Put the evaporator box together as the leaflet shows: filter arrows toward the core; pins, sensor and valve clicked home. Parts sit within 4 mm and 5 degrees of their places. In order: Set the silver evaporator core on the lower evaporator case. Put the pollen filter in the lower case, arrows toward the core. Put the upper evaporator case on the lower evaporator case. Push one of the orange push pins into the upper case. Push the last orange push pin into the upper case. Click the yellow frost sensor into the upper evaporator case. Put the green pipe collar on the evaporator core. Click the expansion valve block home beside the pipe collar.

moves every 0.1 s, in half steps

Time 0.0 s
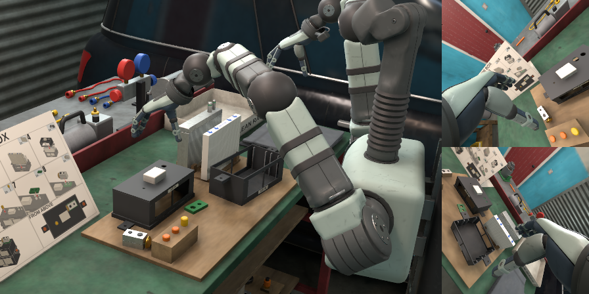C524 R551621654500600499404500528081t513490603i518589604m503590605r489590602e580571588 L470641581500600500596500471081t513510603i518411604m503411605r489410602e528591514

R502498497 L502498497
R502494497 L502496497
R502484497e499488502 L502486497e499490502
R502472497e496472502 L502472497e499474502
R502460497e496460502 L502460497e499462502
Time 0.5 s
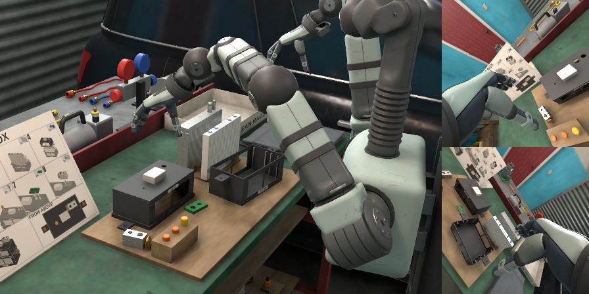C524 R551617654500600499404501528081t513490603i518589604m503590605r489590602e580569588 L470637581500600500596500471081t513510603i518411604m503411605r489410602e528588514

R501450496e501458503 L502450497e502460504
R499448497e503458502 L502448497e504460505
R501450498e503458502 L502450497e502462504
R503454499e501458503 L501454498e499462504
R502458497e498458503 L501458498e499460504
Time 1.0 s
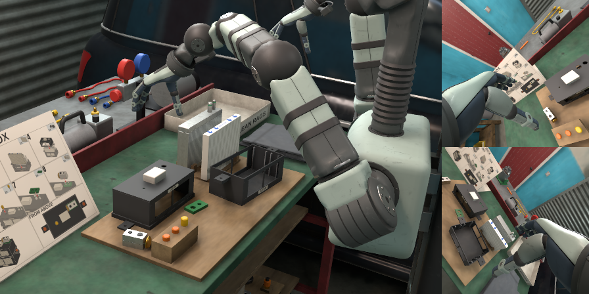C524 R551604654500600499404501528081t513490603i518589604m503590605r489590602e581557589 L470624581500600500596500471081t513510603i518411604m503411605r489410602e529577515

R502458497e496458502 L501460496e499460502
R502456497e497458501 L501458496e499460502
R502454497e499458502 L502456497e499460502
R502454497e499458502 L502454497e501460503
R502458497e499460502 L502456497e501460503
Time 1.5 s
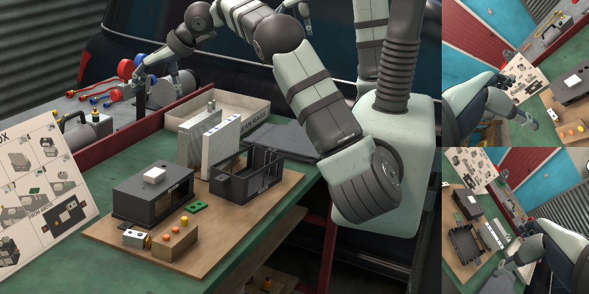C524 R551592654500600499404501528081t513490603i518589604m503590605r489590602e581545588 L470612581500600500596500471081t513510603i518411604m503411605r489410602e529565515

R502460497e499460502 L502458497e499462502
R501460496e496460502 L502460497e498462503
R501462496e493460503 L502464497e496462502
R502474497e491464503 L502476497e493466500
R502486497 L502488497
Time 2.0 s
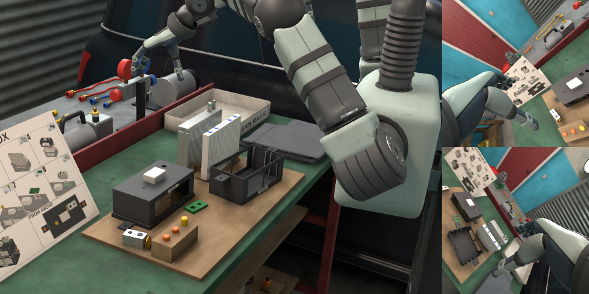C524 R551584654500600499404500528081t513490603i518589604m503590605r489590602e580534588 L470604581500600500596500471081t513510603i518411604m503411605r489410602e528554515

hold
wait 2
R502498497
hold
Rm500497500
Ri498500500m500480498r500487501 L501498496
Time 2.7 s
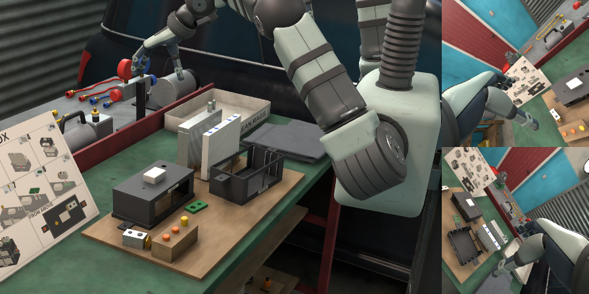C524 R551584654500600499404501528081t513490603i518589604m503589605r489590602e580534588 L470604581500600500596500471081t513510603i518411604m503411605r489410602e528554515

Ri496500500m501457483r500463494
Ri496500500m502453463r502448471
Ri497500500m501471463r502459456
Rm501489477r502483464
Rr501496483
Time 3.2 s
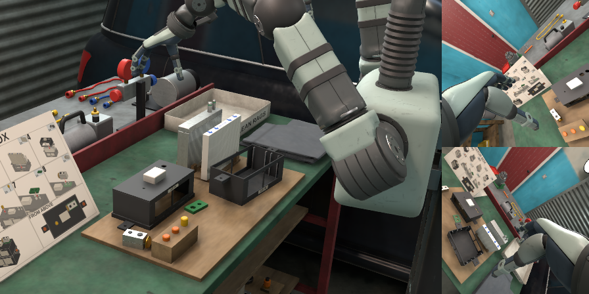C524 R551584654500600499404501528061t513490603i513589604m505538569r491534568e580534588 L470604581500600500596500471081t513510603i518411604m503411605r489410602e528554514

Rm500499495r500499494
R499498497t500501500i500499500r500500496
R491514503t500504501i500496501e498500503 L503494478500510500500
R476534510500502500500t500507501i500493501e488504507 L506490456500522500500
R460554516500504500500t500508501i500492501 L507484430502536501500
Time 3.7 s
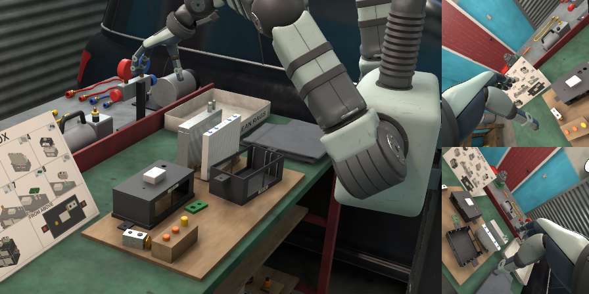C524 R548588656500600499404501529055t513493604i513585605m505537562r491534556e579534589 L470603577500600500593500464081t513510603i518411604m503411605r489410602e526551507

R448570523502506501500t500507500i500493500 L510482410503546499500
R443578527502506501500t500505500i500494500 L511480401501552498500
R442580528500506500500t500505500i500495500 L514480401500554500500
R443582531500506500500t500511501i500489501r500500499 L515478404500554500500
R444582532502506501500t500501500i500499500 L515478404500554500500
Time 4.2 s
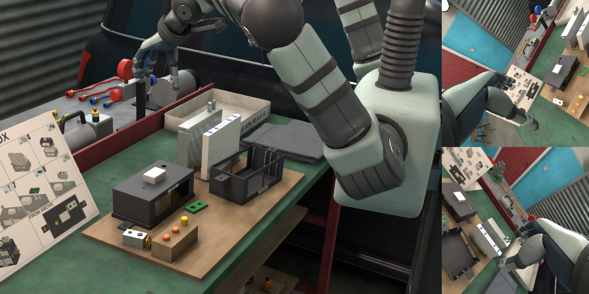C524 R532609663500600498406501534038t513504605i513573605m505537562r491534556e566541598 L473598552500600501567501426081t513510603i518411604m503411605r489410602e522547471

R443582531502506501500t499500500 L513478402500554500500
R444580530502508501500t500498500 L511480401498552499500
R442580528502508501500 L511480401498552499500
R441580530500506500500 L513480402500554500500
R443582531500506500500e453562538 L512480404500554500500
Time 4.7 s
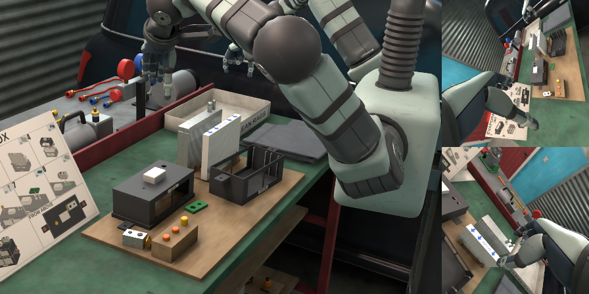C524 R516632671500600498408501540039t513504605i513575605m505537562r491534555e553553608 L476593526500600501523501403081t513510603i518411604m503411605r489410602e525552448

R443582531502506501500 L511480409498550499500
R443582531502506501500 L510484425498542499500
R443582531502506501500 L508488445500532500500
R444580532502506501500 L506492470500518500500
R445578531502506501500 L503496488
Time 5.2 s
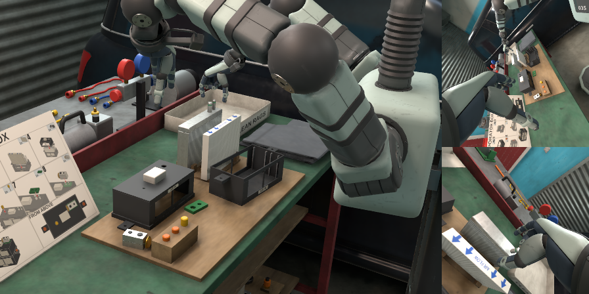C524 R500654680500600499411501545039t513504605i513575605m505537562r491534555e544571618 L478590509500600502489502401081t513510603i518411604m503411605r489410602e530552442

R455564523
R467546516500504500500
R484524509
L504498498
hold
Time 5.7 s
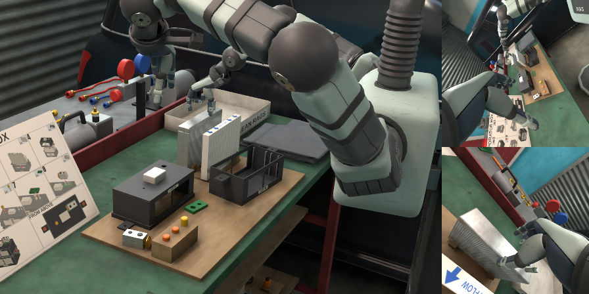C524 R493665684500600499412501548039t513504605i513575605m505537562r491534555e542582623 L478589508501600501489501401081t513510603i518411604m503411605r489410602e530552443

hold
R501498498
hold
R501506498i500496500
R503522499t500503499i500494500
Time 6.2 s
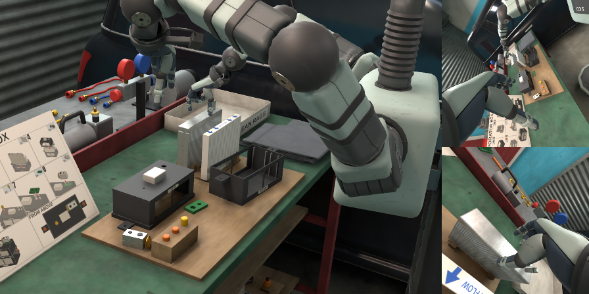C524 R492666684500600499412501548038t513504605i513574605m505537562r491534555e542582623 L478589508501600501489501401081t513510603i518411604m503411605r489410602e530552443

R503534499
R503538499t500503500i500495500
R503530499t500504500i500495500
R501514498t500505500i500495500
R502504497i500495500
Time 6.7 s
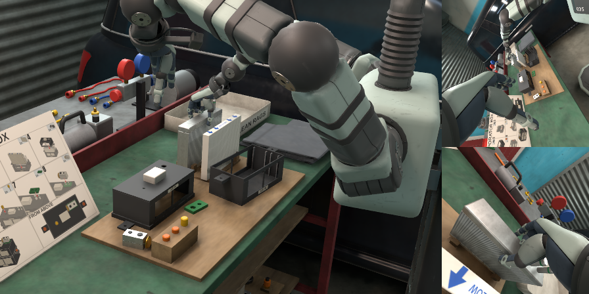C524 R493674685500600499412501548029t513510604i513565605m505537562r491534555e541587624 L478589508501600501489501401081t513510603i518411604m503411605r489410602e530552443

Rt500504500i500495500
Rt500504500i500496500
Rt500504500i500496500
hold
Rt501514498i501486497m500500498r500500499
Rt502525494i503477492m500500497r500500497
Rt502528492i503474490
Rt502530491i503473490m500500497
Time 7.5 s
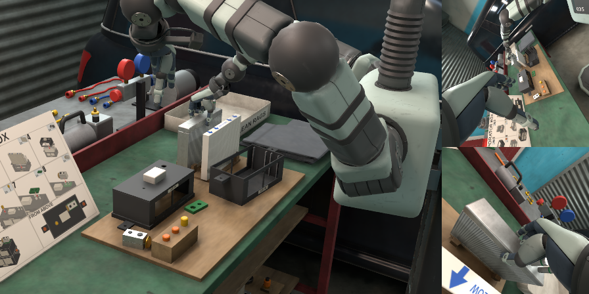C524 R493674684500600499412501548021t513514604i512559605m505537559r491534553e541587624 L478589508501600501489501401081t513510603i518411604m503411605r489410602e530552443

Rr500500498
Rm500500497r500500498
R504494498r500500498
hold
Rm500500498r500501498
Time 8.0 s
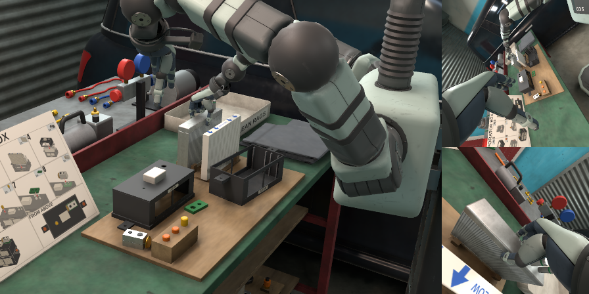C524 R493674684500600499412501548021t512515604i512560605m505537556r491534550e541587624 L478589508501600501489501401081t513510603i518411604m503411605r489410602e530552443

hold
hold
R504472498t503528492m500501498r500501498
R504446498
R501416498501500503500
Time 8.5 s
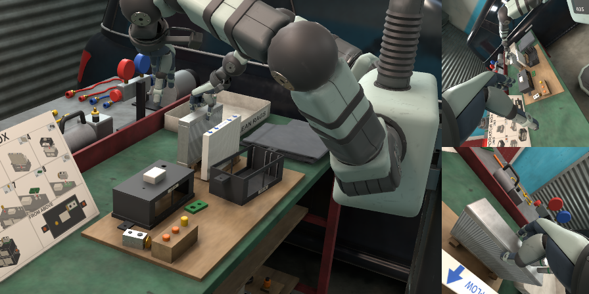C524 R493668684500600499412501548022t513515604i512560605m505538553r491536547e541584623 L478589509501600501489501401081t513510603i518411604m503411605r489410602e530552443

R503394495
R508384491e512444479
R515388486500502500500e512446475
R521398476500504500500e515440467
R531406465500504500500e518436456
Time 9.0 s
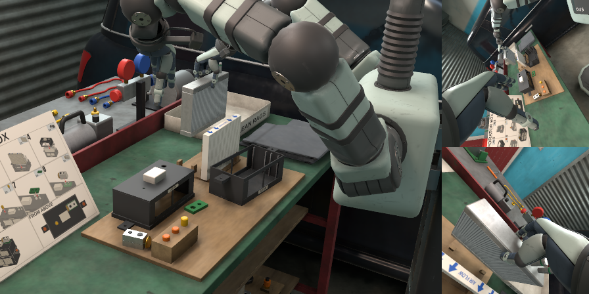C524 R496641681499600499413500549022t513515604i512560605m505538553r491536547e545567616 L478589509501600501489501401081t513510603i518411604m503411605r489410602e530552443

R546424454500506500500e514440447
R558446443500508500500e511446437
R568470432500508500500
R570492429500508500500
R569520431498508499500
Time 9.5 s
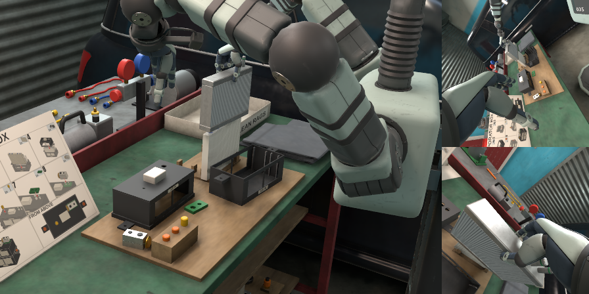C524 R512633665499600499417500555022t513515604i512560605m505538553r491536547e549553599 L478589508501600501489501401081t513510603i518411604m503411605r489410602e530552443

R562542438498508499500
R552560448501506498500
R541570460501506498500t501529492
R531562473
R520542482
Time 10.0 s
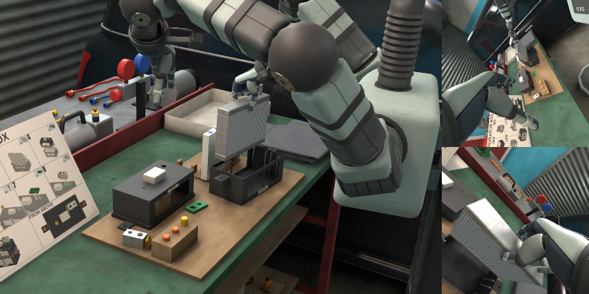C524 R523649654500600499420500559021t512515605i512560605m505538553r491536547e545555593 L478589508501600501489501401081t513510603i518411604m503411605r489410602e530552443

R511518491
R506502495
hold
hold
hold
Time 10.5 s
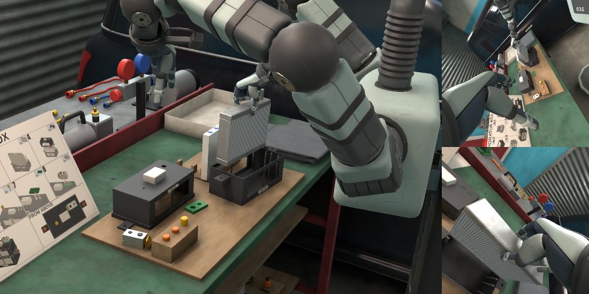C524 R524651653500600499420500559021t512515605i512560605m505538553r491536547e544556594 L478589508501600501489501401081t513510603i518411604m503411605r489410602e530552443

R503498499500502500500
R501504498
R501506498501502498500
R501506498501502498500
R499504497
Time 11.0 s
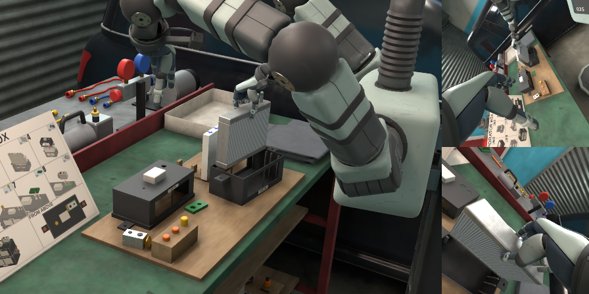C524 R524654653501600499421501561021t512515605i512560605m505538553r491536547e543557594 L478589508501600501489501401081t513510603i518411604m503411605r489410602e530552443

R501506498
R503506499
R503506499
R501504498
R502504497
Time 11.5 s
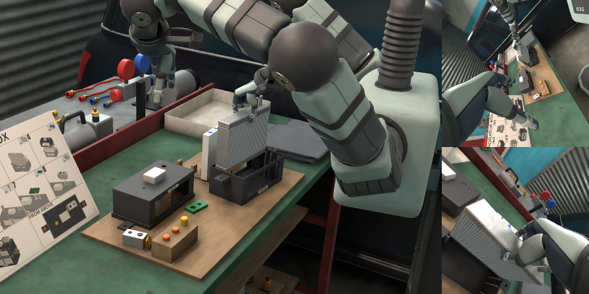C524 R524657653501600499421501561021t512515605i512560605m505538553r491536547e542559595 L478589508501600501489501401081t513510603i518411604m503411605r489410602e530552443

R504504498t503529491
R504502498
hold
hold
hold
R503512499e486520503
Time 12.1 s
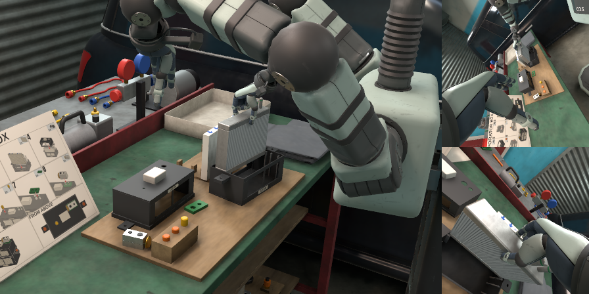C524 R524658653501600499421501561021t512515605i512560605m505538553r491536547e541560596 L478589508501600501489501401081t513510603i518411604m503411605r489410602e530552443

R503532499e478532511
R501544498e479536517
R500544500e483534518
R503542499e486534517
R504534498e488530514
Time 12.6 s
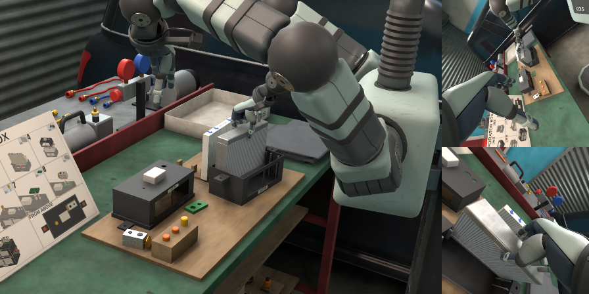C524 R524670654501600499421501561021t512515605i512560605m505538553r491536547e536569600 L478590509501600501489501401081t513510603i518411604m503411605r489410602e530552443

R502524497e490524510
R501516498e493516507
R502506497e496510502
R504498498e498504499
Re500502500
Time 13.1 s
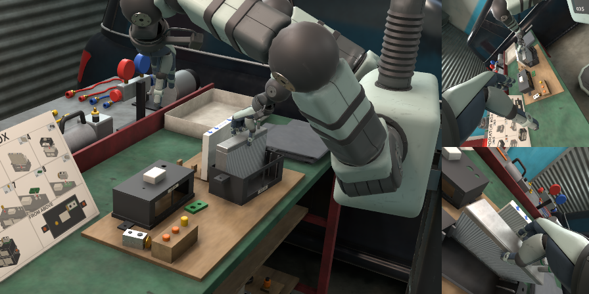C524 R524675653500600499421501561021t512515605i512560605m505538553r491536547e535573602 L478589508501600501489501401081t513510603i518411604m503411605r489410602e530552443

hold
R503502499t503522495i503479494
Rt501508499i501492499
R504502498t500499500i500501500
hold
R503498499t500499500
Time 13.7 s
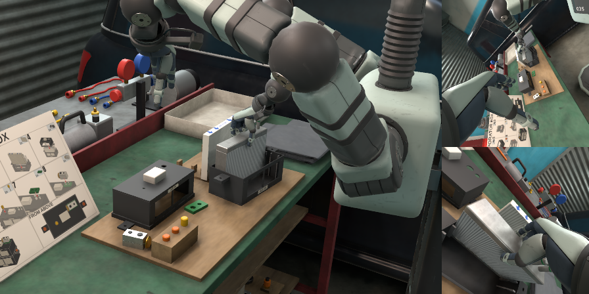C524 R524675653501600499421501561024t512514605i512563605m505538553r491536547e535573602 L478589508501600501489501401081t513510603i518411604m503411605r489410602e530552443

R503478499t500499500i500499500
R503458499t500497500i500502500
R499452504t500494500i500506500m500499503r500499502
R492458516500498500500t501494500i501509500m500500505r500499504
R477470538500492500500t501497500i501505500m500500505r500499504
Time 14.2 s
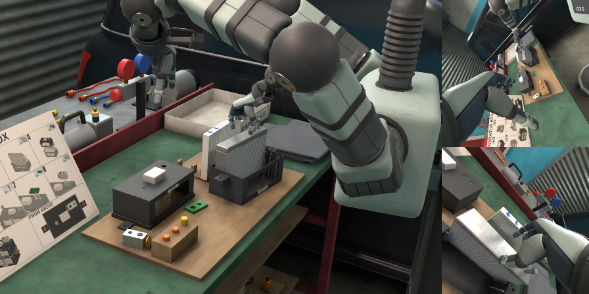C524 R522666656501600499420501560033t512508605i513570606m505537556r491535550e538567600 L478589508501600501489501401081t513510603i518411604m503411605r489410602e530552443

R464484560499488502500i500502500m500500505r500499505
R454496575499486502500m500500504r500499504
R453504577499484502500t500501500m500499504r500499504
R463508562499486502500r500500502
R476508542500492500500
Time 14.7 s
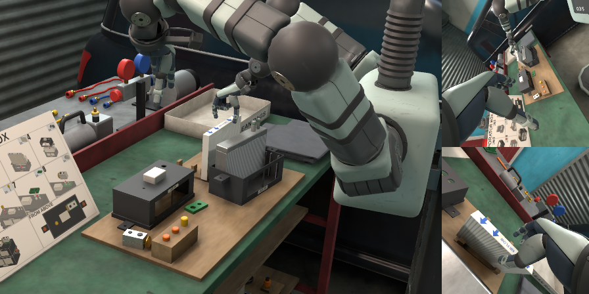C524 R511666673500600498413501549032t512508605i512571605m505536562r492534555e541572614 L478589509501600501489501401081t513510603i518411604m503411605r489410602e530552443

R489502519500496500500
R498498503
hold
hold
hold
hold
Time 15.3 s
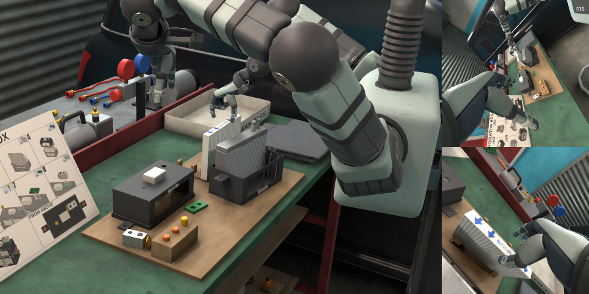C524 R510666675500600498412501548032t513508605i512571605m505536562r492534555e541574617 L478589508501600501489501401081t513510603i518411604m503411605r489410602e530552443

hold
R501500498
hold
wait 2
R503512499t500503500i500497500
R503526499502500501500t500504500i500495500
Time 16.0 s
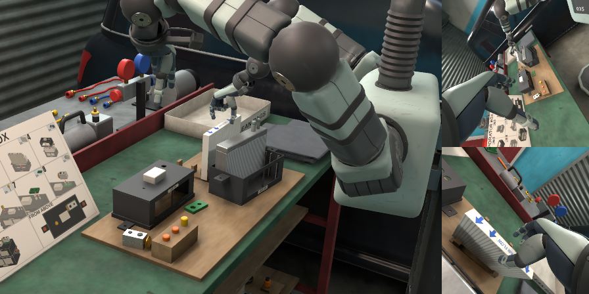C524 R510668675500600498412501548030t513510605i512569605m505536562r492534555e541575617 L478589508501600501489501401081t513510603i518411604m503411605r489410602e530552443

R503530499t500504500
R503526499t500504500i500495500
R503516499t500504500i500495500
Rt500504500i500494500
Rt500504500i500494500
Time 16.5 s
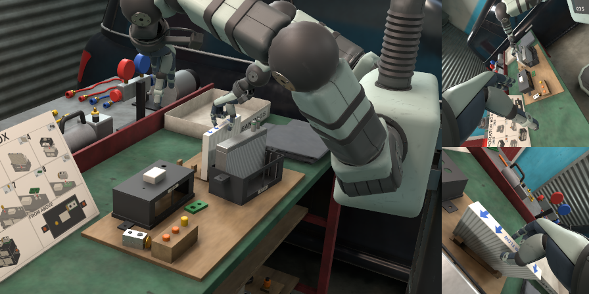C524 R510673675500600499412500548021t513515605i513561606m505536562r492534555e540578618 L478589508501600501489501401081t513510603i518411604m503411605r489410602e530552443

Rt500504500i500494500
Rt500505500i500494500
Rt500505500i500494500
Rt500505500i501494500
Rt500505500i501494500
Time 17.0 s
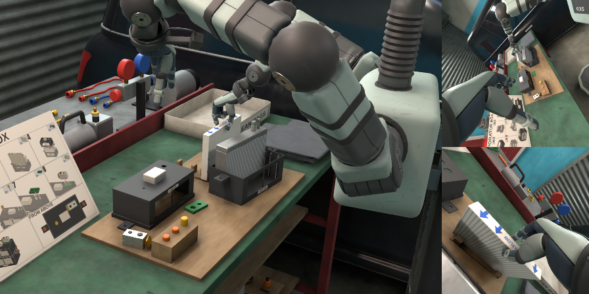C524 R510673675500600499412500548010t513522605i513553606m505536562r492534555e540578618 L478589508501600501489501401081t513510603i518411604m503411605r489410602e530552443

Rt500505500
Rt500506499i500493498
Rt501512496i502487495m500500498r500500498
Rt502518494i503482493m500500497
Rr500500497
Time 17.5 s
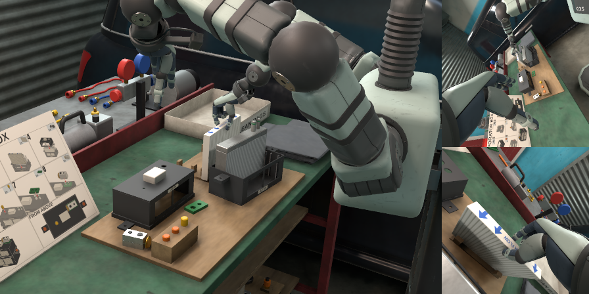C524 R510673675500600499412500548008t513523605i514551606m505536560r492534553e540578618 L478589508501600501489501401081t513510603i518411604m503411605r489410602e530552443

Rt501519494i502482493m500500497
Rm500500497r500500498
Rr500500498
Rm500500497r500500498
R503498499e517486514
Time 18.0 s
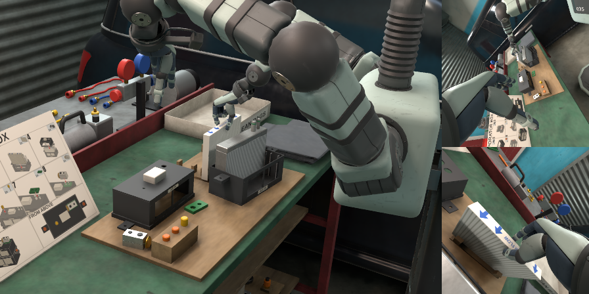C524 R510673675500600499412500548008t512523605i513551605m505536556r492534550e540578618 L478589508501600501489501401081t513510603i518411604m503411605r489410602e530552443

Rt502518494m500500497r500501498e541468532
Re556464543
R504500498e559472545
Rm500501499r500501498e562480544
Re563488545
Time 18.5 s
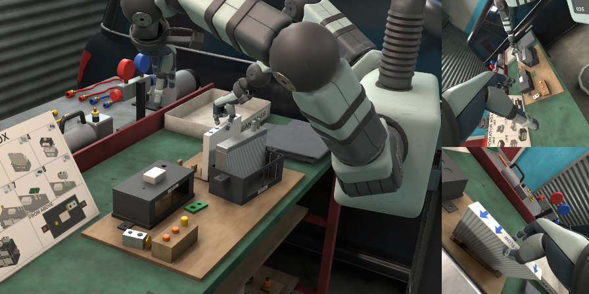C524 R510673675499600499412500548008t513523604i513551606m505537553r491535548e555570629 L478589508501600501489501401081t513510603i518411604m503411605r489410602e530552443

Re565496547
R504502498e565506547
Re565514544
R504500498498500499500e561522542
R501480498e545506523
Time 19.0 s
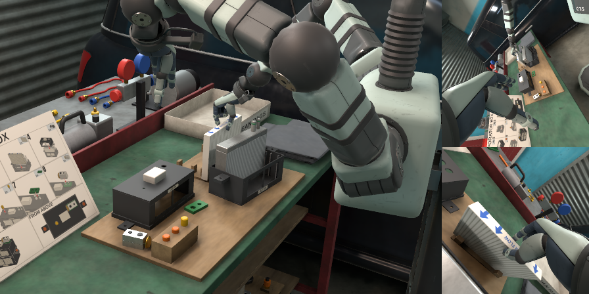C524 R510673675500600498412501548008t513523604i513551606m505537553r491536547e573571641 L478589508501600501489501401081t513510603i518411604m503411605r489410602e530552443

R501454498e527480499
R501422498
R502400497
R503390495500496500500
R507392493500490500500
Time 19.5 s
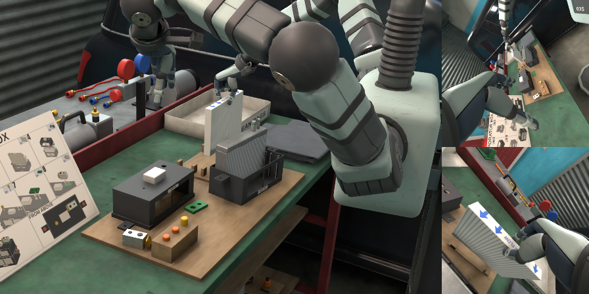C524 R510650675499600498411500546008t513523604i513551606m505537553r491536547e581560637 L478589508501600501489501401081t513510603i518411604m503411605r489410602e530552443

R510404490500478500500
R512418486500466500500
R515432486500456500500
R516446484500452500500
R515458481500448500500
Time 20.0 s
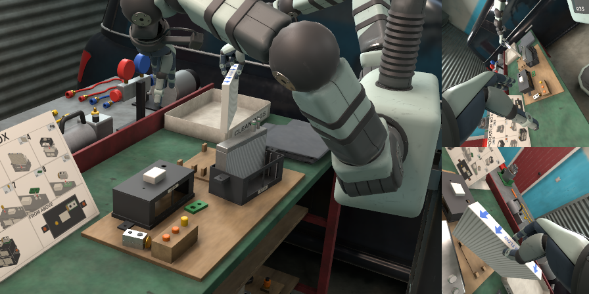C524 R513631671500600499401500511008t513523604i513551606m505537553r491536547e591553632 L478589508501600501489501401081t513510603i518411604m503411605r489410602e530552443

R516464480500446500500
R517470478498444499500
R519478479498444499500
R519482479500444500500
R517484478500444500500
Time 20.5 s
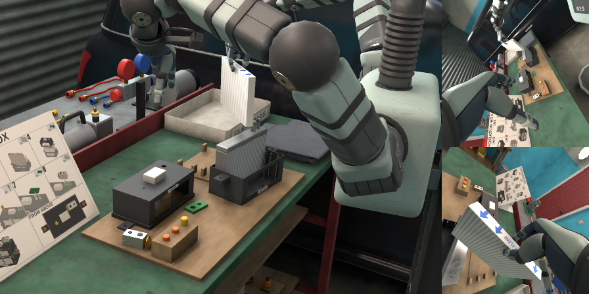C524 R517624666501600499408500460008t513523604i513551606m505537553r491536547e592555634 L478589509501600501489501401081t513510603i518411604m503411605r489410602e530552443

R517488478500444500500
R518490476500444500500
R518490476498444499500
R518492476498444499500
R517496478500444500500
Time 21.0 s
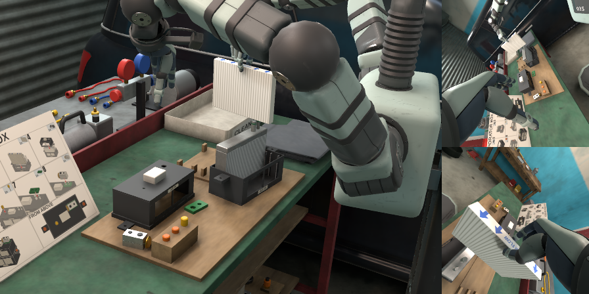C524 R522622661501600499442500419008t513523604i513551606m505537553r491536547e589559637 L478589509501600501489501401081t513510603i518411604m503411605r489410602e530552443

R517496478500444500500
R518496476500442500500
R518498476500442500500
R518500476500444500500
R518500476501444498500
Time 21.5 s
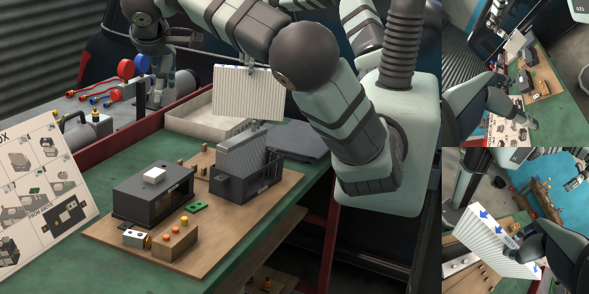C524 R526622656501600500491500400008t513523604i513551606m505537553r491536547e583562638 L478589509501600501489501401081t513510603i518411604m503411605r489410602e530552443

R517500478501444498500
R517502478498444499500
R518508476498444499500e470496487
R518512476500444500500
R520518477500444500500
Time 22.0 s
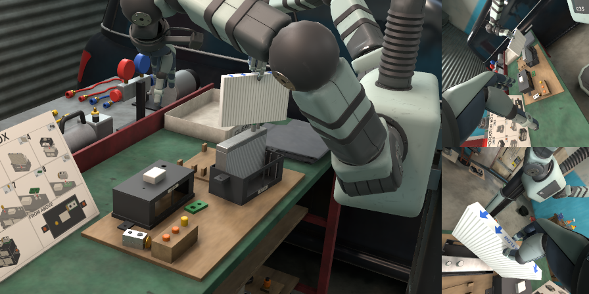C524 R531625650501600501543500410008t513523604i513551606m505537553r491536547e575561635 L478589509501600501489501401081t513510603i518411604m503411605r489410602e530552443

R519526479500446500500
R516542480501450498500
R514556483500454500500
R512572486500462500500e404522445
R511582488500472500500e395534431
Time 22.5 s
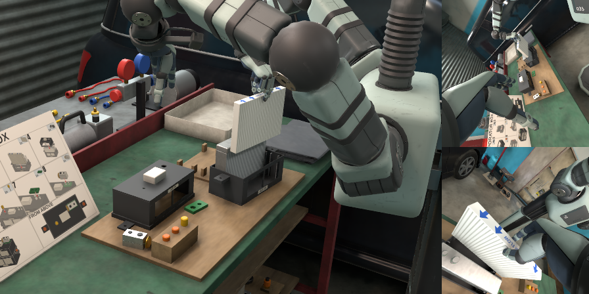C524 R534640646501600501576500435008t513523604i513551606m505537553r491536547e557562624 L478589508501600501489501401081t513510603i518411604m503411605r489410602e530552443

R507574490500482500500e415540440
R505558496502492501500e448534467
R506534499502498501500e476520489
hold
hold
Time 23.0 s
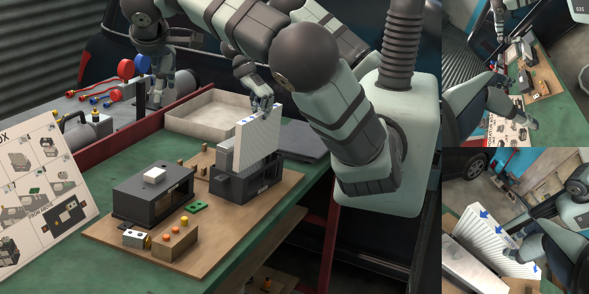C524 R535651645501600502580500440008t513523604i513551606m505537553r491536547e544569615 L478589508501600501489501401081t513510603i518411604m503411605r489410602e530552443

hold
hold
hold
R503500499
R506506499498500499500
